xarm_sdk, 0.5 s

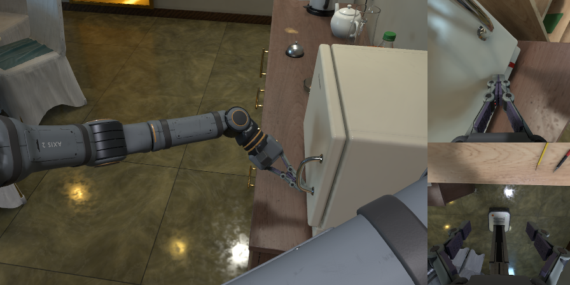R 607 23 1279, 0 0 -100, 0 -100 0, 106. L 608 584 948, 78 -26 -56, -62 -40 -68, 0. Camera 491 -100 1631, -11 76 -64, 99 16 1
right.set_servo_cartesian([606.9, 22.5, 1278.7, 179.9, 0.1, 0.0])
right.set_gripper_position(849)
left.set_servo_cartesian([608.2, 584.2, 948.2, -129.7, -28.2, -87.0])
left.set_gripper_position(0)

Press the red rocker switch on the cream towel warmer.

right.set_servo_cartesian([606.9, 23.1, 1279.2, 179.9, 0.2, 0.1])
left.set_servo_cartesian([607.6, 552.2, 888.6, -126.2, -20.2, -94.7])
